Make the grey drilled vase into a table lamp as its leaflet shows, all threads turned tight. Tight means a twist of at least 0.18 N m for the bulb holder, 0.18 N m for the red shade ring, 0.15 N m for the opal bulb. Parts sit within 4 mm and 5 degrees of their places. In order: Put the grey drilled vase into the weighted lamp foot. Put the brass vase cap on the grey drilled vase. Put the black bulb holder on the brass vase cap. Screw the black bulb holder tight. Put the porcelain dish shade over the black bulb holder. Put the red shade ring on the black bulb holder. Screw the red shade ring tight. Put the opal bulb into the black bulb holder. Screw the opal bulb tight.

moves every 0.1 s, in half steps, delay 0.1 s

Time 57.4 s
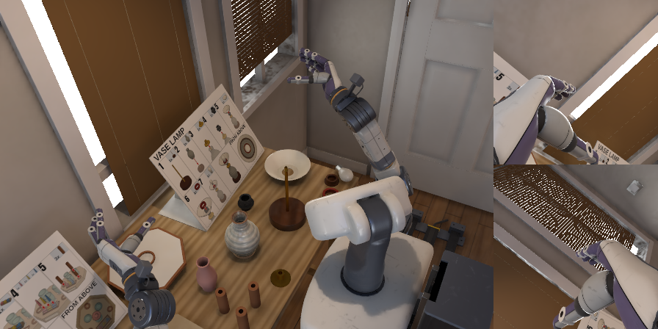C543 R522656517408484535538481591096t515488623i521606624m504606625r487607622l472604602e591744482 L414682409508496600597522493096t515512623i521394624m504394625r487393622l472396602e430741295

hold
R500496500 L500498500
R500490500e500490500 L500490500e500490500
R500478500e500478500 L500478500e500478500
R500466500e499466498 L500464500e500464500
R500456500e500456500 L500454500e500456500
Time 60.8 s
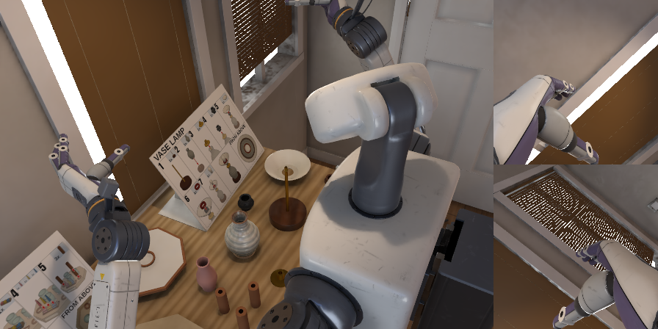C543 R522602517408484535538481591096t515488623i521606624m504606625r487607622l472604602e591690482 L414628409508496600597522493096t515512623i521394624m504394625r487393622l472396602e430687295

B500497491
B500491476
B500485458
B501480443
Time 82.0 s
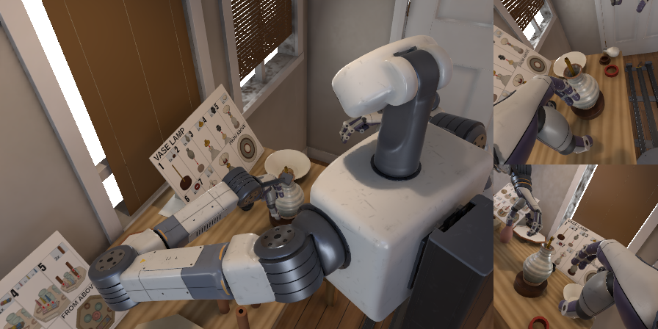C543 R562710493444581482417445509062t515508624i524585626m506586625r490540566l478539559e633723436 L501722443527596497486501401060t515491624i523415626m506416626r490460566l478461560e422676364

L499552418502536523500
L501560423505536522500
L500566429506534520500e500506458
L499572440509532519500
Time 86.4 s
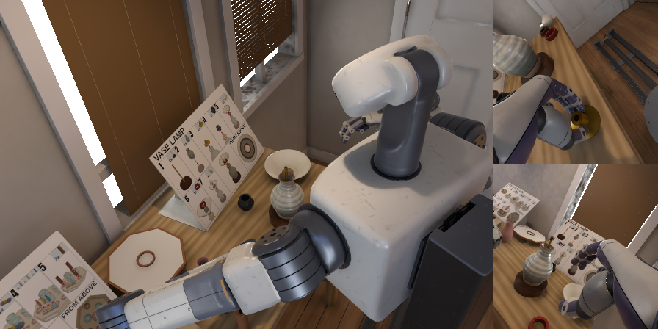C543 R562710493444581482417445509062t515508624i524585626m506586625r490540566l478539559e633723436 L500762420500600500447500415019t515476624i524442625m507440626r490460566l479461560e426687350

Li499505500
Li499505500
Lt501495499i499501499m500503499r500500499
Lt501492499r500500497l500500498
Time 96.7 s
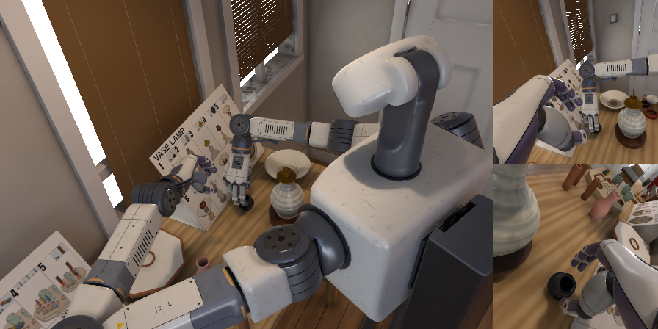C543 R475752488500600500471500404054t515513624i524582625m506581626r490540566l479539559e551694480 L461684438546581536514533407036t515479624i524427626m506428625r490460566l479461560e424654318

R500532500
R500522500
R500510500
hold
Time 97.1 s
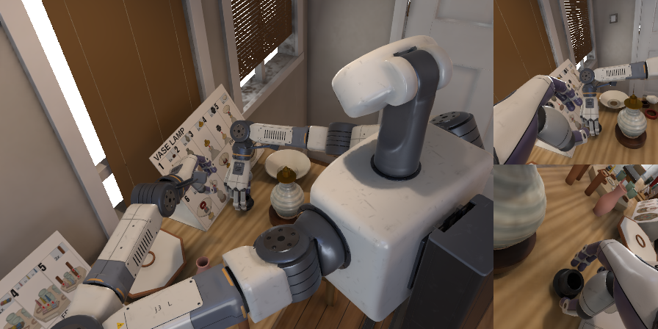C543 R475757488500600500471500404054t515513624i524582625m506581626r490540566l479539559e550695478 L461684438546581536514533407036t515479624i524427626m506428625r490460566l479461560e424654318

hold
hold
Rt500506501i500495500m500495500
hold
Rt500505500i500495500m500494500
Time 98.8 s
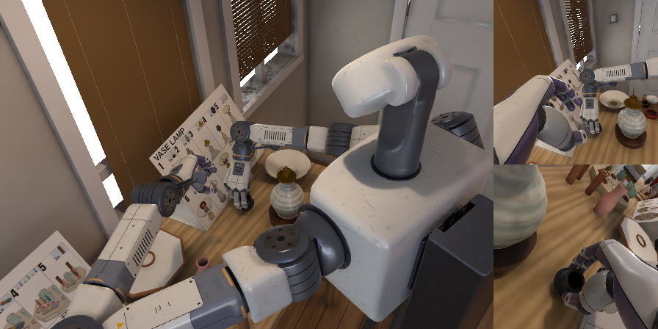C543 R475757488500600500471500404031t515523624i524570625m506568625r490540562l479540556e550695478 L461684438546581536514533407036t515479624i524427626m506428625r490460566l479461560e424654318

R500476500r500500497l500500498
R500464500l500500498
R503444499500502500500r500501497l500500498
R503426499500504500500
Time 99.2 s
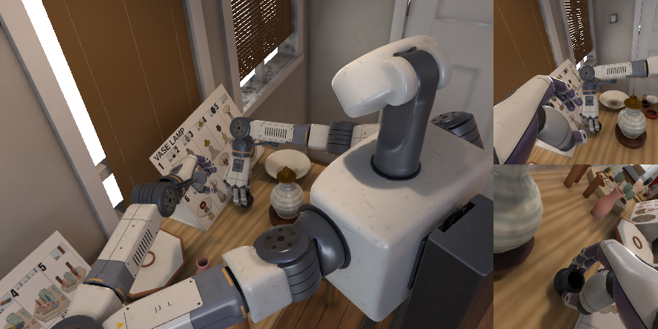C543 R476749488500600500471500404031t515523624i524570626m506568625r490540559l479540553e552694480 L461684438546581536514533407036t515479624i524427626m506428625r490460566l479461560e424654318

R505410498498506499500r500501498l500501498
R508400497498508499500
R510388498500508500500e525472532
R511384496500510500500r500501499l500501499e528458540
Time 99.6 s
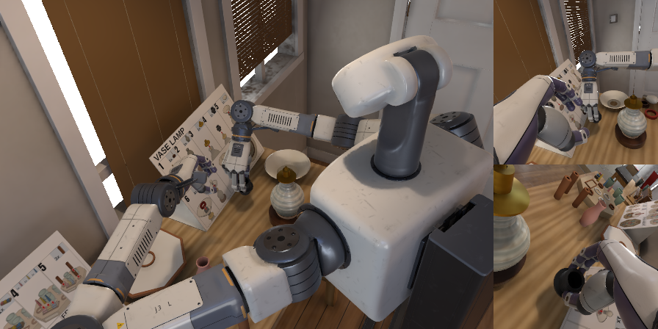C543 R477730488500600500466500406031t515523624i524570626m506568625r490541557l478541551e557691485 L461684438546581536514533407036t515479624i524427626m506428625r490460566l479461560e424654318

R513386495500510500500e528454540
R519394491498510499500e527462532
R527404489498510499500i498489497r499501499
R535412488498510499500
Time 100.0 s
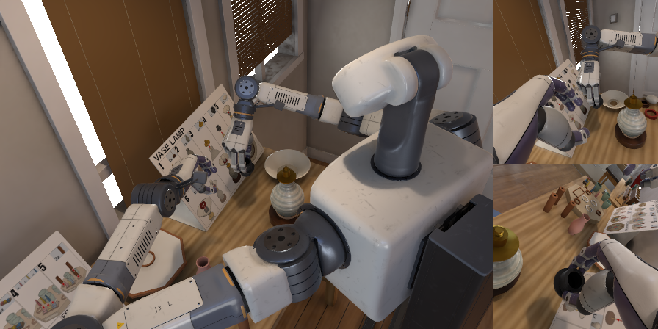C543 R480712487500600500460500408031t515523624i524570626m506568625r490542556l478542551e562684492 L461684438546581536514533407036t515479624i524427626m506428625r490460566l479461560e424654318

R543424485500510500500
R551434482500510500500
R559446477498510499500
R567458476498510499500
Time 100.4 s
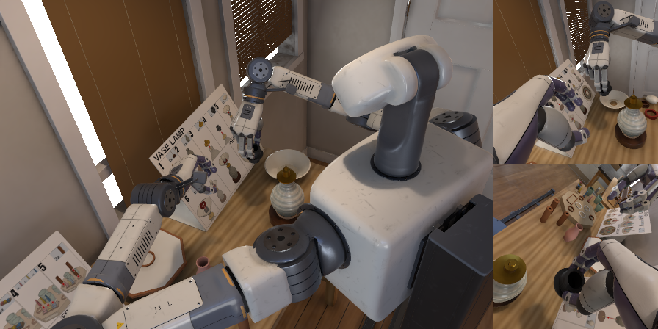C543 R491698483500600500454500411031t515523624i523570625m506568625r490542556l478542551e570683495 L461684438546581536514533407036t515479624i524427626m506428625r490460566l479461560e424654318

R570470473498510499500
R573482472500508500500
R567498474498508499500
R557510478
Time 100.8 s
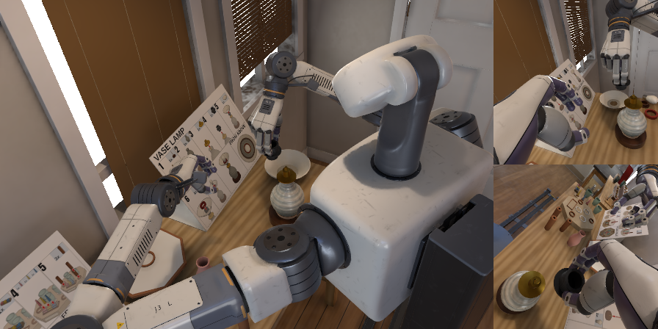C543 R503695478499600500449500414031t515523624i523570625m506568625r490542556l478542551e583685496 L461684438546581536514533407036t515479624i524427626m506428625r490460566l479461560e424654318

R541522484499504497500
R527526489
R513522495500502500500 L500500500
R505516498
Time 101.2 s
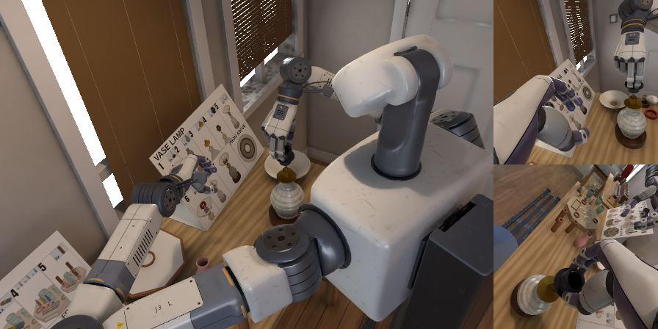C543 R509700476500600500447500415031t515523624i523570625m506568625r490542556l478542551e590688496 L461684438546581536514533407036t515479624i524427626m506428625r490460566l479461560e424654318

hold
hold
hold
R500504500498500499500
R498506499496500498500
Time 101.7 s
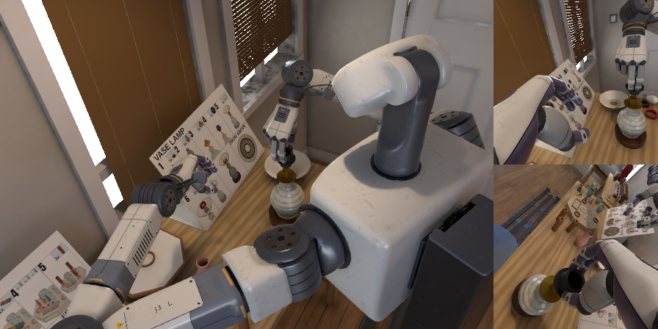C543 R509700476500600499447499415031t515523624i523570625m506568625r490542556l478542551e590689495 L461684438546581536514533407036t515479624i524427626m506428625r490460566l479461560e424654318

R497512501t501521494r500501500
R497512501497500496500
R500514500
R500512500
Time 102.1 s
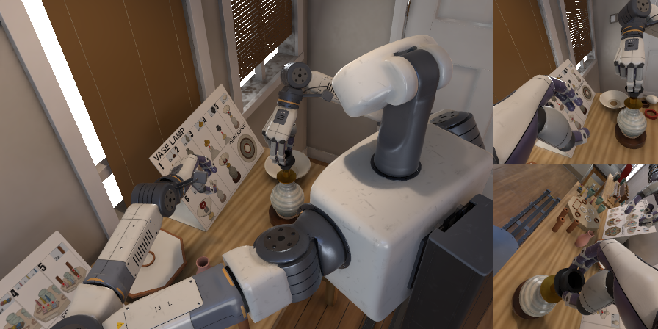C543 R508702476502600498447499415031t515523624i523570625m506568625r490543556l478542551e590690495 L461684438546581536514533407036t515479624i524427626m506428625r490460566l479461560e424654318

R500512500
R500510500
R500508500
R500506500
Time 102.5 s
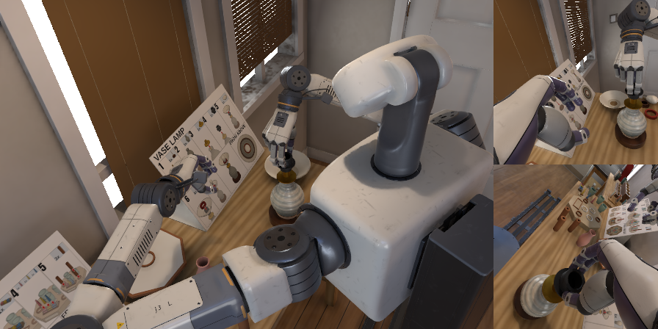C543 R509704476502600498447499415031t515523624i523569625m506568625r490543556l478542551e590691494 L461684438546581536514533407036t515479624i524427626m506428625r490460566l479461560e424654318

hold
hold
R500504500500544500500
R500504500500588500500
R502504501500618500500
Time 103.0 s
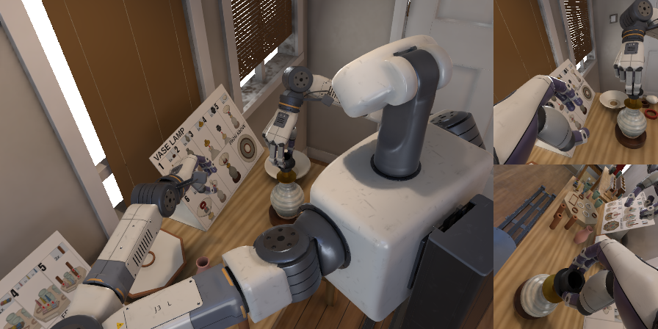C543 R509705476501600498422500438031t515523624i523569625m506568625r490543556l478542551e596692494 L461684438546581536514533407036t515479624i524427626m506428625r490460566l479461560e424654318

R502504501499622502500
R500504500500622500500
R500504500500626500500
R498504499502626501500e480528486
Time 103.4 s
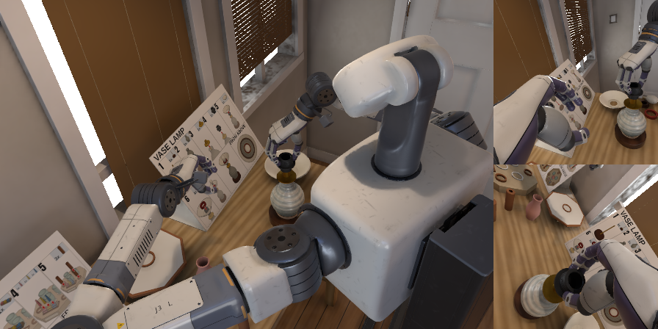C543 R509705476500600497401500512031t514523624i523569625m506568625r490543556l478542551e605694492 L461684438546581536514533407036t515479624i524427626m506428625r490460566l479461560e424654318

R498504499501624503500
R498504499502624501500
R498504499500620500500e401514495
R496502498500600500500e415466522
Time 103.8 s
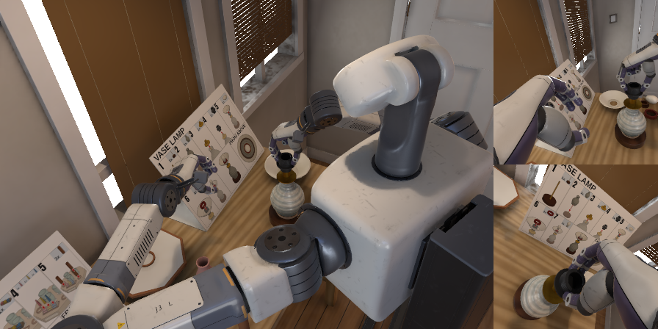C543 R509705476497600499431499572031t513523624i523569625m506568625r490543556l478542551e592699489 L461684438546581536514533407036t515479624i524427626m506428625r490460566l479461560e424654318

R496502498500576500500e444398558
R498502499500562500500e457348573
R500504500501560498500t506522495e451328566
R498504499499568497500e435322544
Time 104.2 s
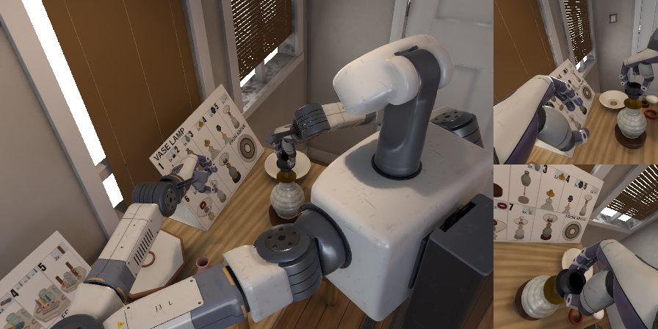C543 R509705476497600500469499595031t512523624i523569625m506568625r490543556l478542551e583676500 L461684439546581536514533407036t515479624i524427626m506428625r490460566l479461560e424654318

R498504499499580497500e416332518
R497502501500594500500e409350497 Le500502500
R497504501501608498500e406374480
R497502501501608498500e416410472
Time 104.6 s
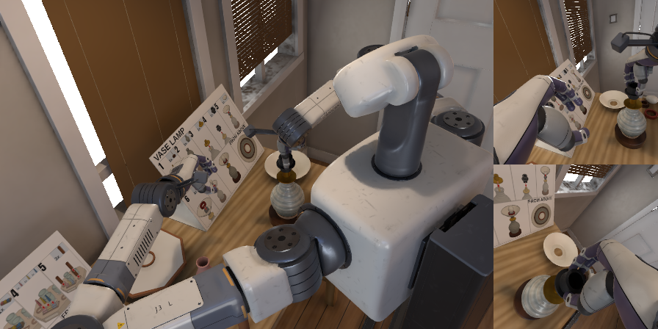C543 R509705476498600502525499597031t513523624i523569625m506568625r490543556l478542551e567648501 L461684438546581536514533407036t515479624i524427626m506428625r490460566l479461560e424654318

R497502501501576498500
hold
hold
hold
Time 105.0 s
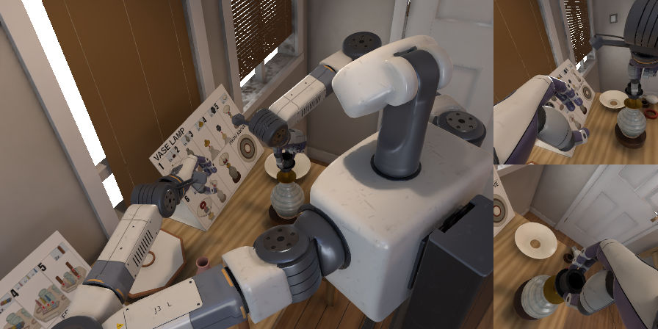C543 R509705476499600503555498583031t513523624i523569625m506568625r490543556l478542551e561642499 L461684438546581536514533407036t515479624i524427626m506428625r490460566l479461560e424654318

Rt506521495m500490497e500494500 Lt500501500i499499500m500498500
R497504501500496500500t503510498i500495499m500495499e499482497 L500502504t500513500i499488500m500487500
R497504501500488500500t499500500i500501500m500501500e503478499 L505506513498502495500i500488500m500487500
R497504501500482500500t499498500i500502500m500502500 L520514538493506486500
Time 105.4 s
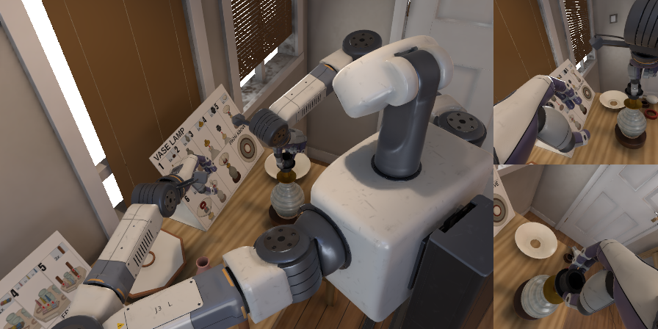C543 R509705476499600503551498586033t514522624i523571625m505570626r490543556l478542551e561640498 L462684439548580535514533407058t515490624i524417626m506416625r490460566l479461560e424654319

R498504504500474500500t499496500i500504500m500504500 L531526565490510475500
R498502504498442499500t500493500i500506500m500508500r500498502l500499502 L544536585487514467500
R498502504497404501500t501495500i500506500m501509500r500499504l500499503e565474517 L546544590487514463500
R499500502498378499500i500503500m501509500r500497504l501498506 L550552586487516463500
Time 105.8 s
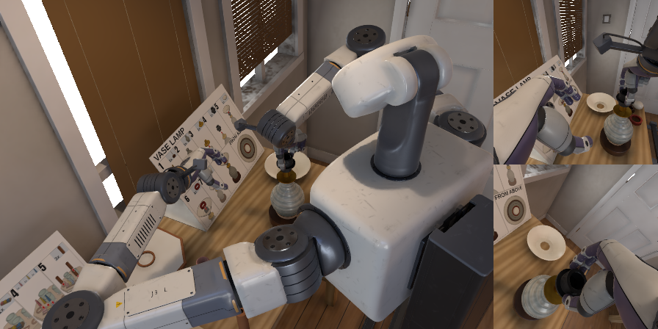C543 R508705476499600501521499598045t513516624i523576625m506575625r490542558l478541552e566637500 L469690452564572525512523403062t515492624i524415626m506415625r490460566l479461560e419661337

R502500501500372500500t501500500m501505500r500499506l501499504e612472520 L548558580487514463500
R503498499500370500500m500499500r500500504l500500502 L547566573486514465500e513572599
R501498498499372502500r500500504l500500502 L543572569486514465500e525580593
R500498500499374502500t501500500 L542578562486514465500e534582582
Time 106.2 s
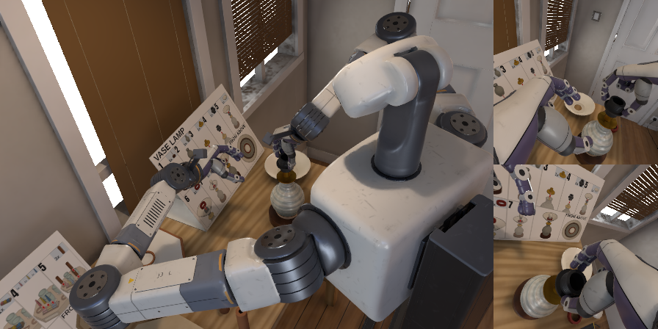C543 R508705476499600500434500575046t514516624i523577625m506578625r490540564l478540557e588633503 L480703467583555510505511401062t515492624i524415626m506415625r490460566l479461560e421675356

R500500500499380502500r500500502 L539580554488512465500e543586573
R500498500499392502500l501500501 L534572540489510471500
R500498500499406502500r500500501 L531560528492508479500
R498498499497416501500 L526550521492506483500
